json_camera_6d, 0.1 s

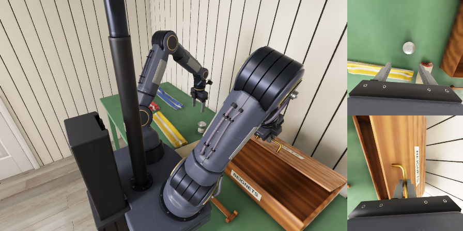R 401 94 781, 42 59 69, 74 -66 11, 10. L 152 -50 1170, 1 84 55, 53 46 -71, 75. Base. Camera 794, -1 -84 -55
{"right": {"position": [0.401, 0.094, 0.781], "rotation": [-0.522, -0.464, 0.716, 0.741, -0.663, 0.110], "gripper": 0.010}, "left": {"position": [0.152, -0.050, 1.170], "rotation": [0.848, -0.296, 0.440, 0.530, 0.459, -0.713], "gripper": 0.075}, "base": [0.000, 0.000, 0.000]}

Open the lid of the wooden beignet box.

{"right": {"position": [0.417, 0.071, 0.778], "rotation": [-0.527, -0.462, 0.714, 0.732, -0.673, 0.106], "gripper": 0.000}, "left": {"position": [0.152, -0.050, 1.170], "rotation": [0.848, -0.295, 0.441, 0.530, 0.459, -0.713], "gripper": 0.075}, "base": [0.000, 0.000, 0.000]}
